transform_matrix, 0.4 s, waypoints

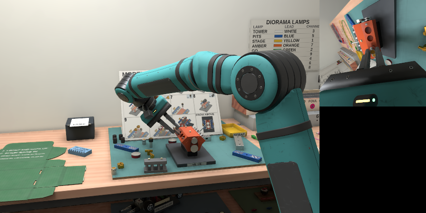R 651 406 115, 24 -67 -70, -24 66 -71, 15. Camera -433 289 473, 96 15 -24, 15 -99 -1
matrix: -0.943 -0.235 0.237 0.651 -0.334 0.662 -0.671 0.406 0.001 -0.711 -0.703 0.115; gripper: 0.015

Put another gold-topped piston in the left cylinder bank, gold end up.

matrix: -0.943 -0.235 0.236 0.653 -0.333 0.663 -0.671 0.399 0.001 -0.711 -0.703 0.108; gripper: 0.009
